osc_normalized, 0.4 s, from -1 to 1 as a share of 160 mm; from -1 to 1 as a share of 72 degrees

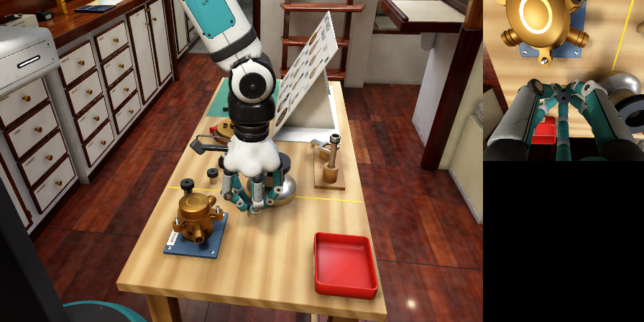R 570 134 73, 0 0 -100, 74 67 0, 21, tips 0 -19 146, 19 -6 147, 11 15 146, -11 15 146, -17 -6 147. Base. Camera 685 -391 529, -20 80 -56, 97 23 -2

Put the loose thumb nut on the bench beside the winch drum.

[0.032, 0.017, -0.132, 0.002, 0.002, -0.567, 0.92, 0.000, 0.000, 0.000, 0.000, 0.000, 0.000, 0.000, 0.000, 0.000, 0.000, 0.000, 0.000, 0.000, 0.000, 0.000, 0.000, 0.000, 0.000]
